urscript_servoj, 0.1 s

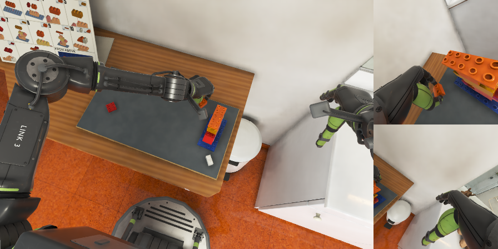R joints 73 59 -38 109 -113 100 -144, 488 -314 1063, 0 0 -100, 100 0 0, 96, tips 15 -12 123, 21 106 124, 4 106 125, -13 107 122, -28 104 102. L joints 97 14 -121 84 66 -35 57, 566 -14 815, 1 0 -100, -86 52 0, 15, tips 15 -26 124, 15 -67 125, 7 -44 63, -10 -41 57, -22 -41 51. Torso joints 355. Base. Camera 193 -85 1563, 34 12 -93, 32 -95 0
servoj([1.2794, 1.0233, -0.6616, 1.9038, -1.9695, 1.7505, -2.5090]) # right
rq_move(0) # right
set_thumb([0.015, -0.012, 0.123]) # right
set_index([0.021, 0.106, 0.124]) # right
set_middle([0.004, 0.106, 0.125]) # right
set_ring([-0.013, 0.107, 0.122]) # right
set_little([-0.028, 0.104, 0.102]) # right
servoj([1.7001, 0.2514, -2.1057, 1.4593, 1.1512, -0.6192, 1.0033]) # left
rq_move(216) # left
set_thumb([0.015, -0.026, 0.124]) # left
set_index([0.015, -0.067, 0.125]) # left
set_middle([0.007, -0.044, 0.063]) # left
set_ring([-0.010, -0.041, 0.057]) # left
set_little([-0.022, -0.041, 0.051]) # left
set_torso([0.355])
set_base([0.000, 0.000, 0.0000])

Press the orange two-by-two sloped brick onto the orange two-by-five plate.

servoj([1.2801, 1.0234, -0.6613, 1.9044, -1.9690, 1.7513, -2.5087]) # right
servoj([1.7550, 0.2654, -2.1073, 1.4838, 1.2395, -0.6004, 0.9190]) # left
rq_move(254) # left
set_thumb([0.016, -0.043, 0.120]) # left
set_index([0.017, -0.051, 0.120]) # left
set_middle([0.007, -0.045, 0.063]) # left
set_ring([-0.010, -0.042, 0.056]) # left
set_little([-0.022, -0.042, 0.050]) # left
set_base([0.000, 0.000, 0.0001])
